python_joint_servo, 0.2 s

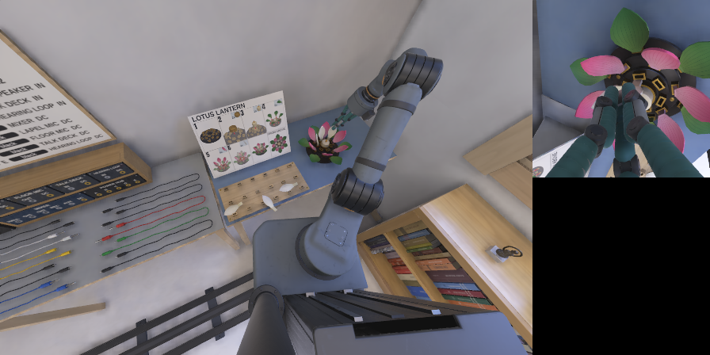R joints 35 -6 43 82 5 67 131, 614 -215 124, 16 29 -94, -16 -93 -32, 6. Torso joints 690. Base. Head -4 61. Camera 5 164 758, 48 -3 -88, -7 -100 0
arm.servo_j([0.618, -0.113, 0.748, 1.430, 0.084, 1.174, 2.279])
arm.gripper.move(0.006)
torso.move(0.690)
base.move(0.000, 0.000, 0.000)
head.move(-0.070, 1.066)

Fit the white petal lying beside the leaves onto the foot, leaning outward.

arm.servo_j([0.612, -0.110, 0.762, 1.436, 0.090, 1.144, 2.288])
arm.gripper.move(0.000)
head.move(-0.073, 1.065)
